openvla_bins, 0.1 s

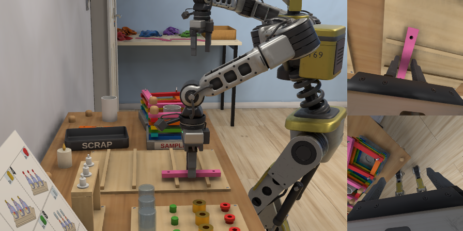R 107 -254 1835, -1 96 28, 50 -24 83, 110. L 46 144 1240, -1 96 28, -6 -28 96, 32. Base. Camera 509, 1 -96 -28

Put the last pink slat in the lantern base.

128 128 128 128 128 128 255 128 128 128 128 128 128 0 128 128 128
